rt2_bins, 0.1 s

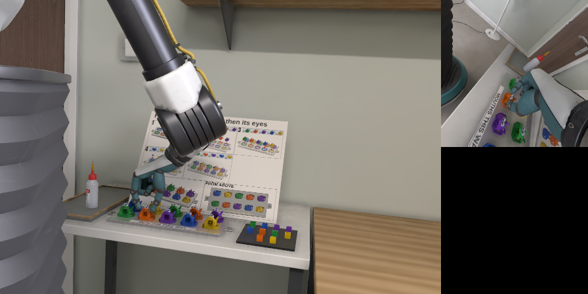R 377 -301 43, 3 6 -100, 40 91 6, 12, tips 15 28 125, 15 66 126, 6 43 74, -10 40 66, -22 39 59. Base. Camera -623 -263 336, 97 -21 -13, -21 -98 6

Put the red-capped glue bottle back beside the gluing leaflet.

0 129 129 132 130 129 124 204 128 124 128 128 132 128 128 128 128 128 128 128 128 128 128 128 128 128
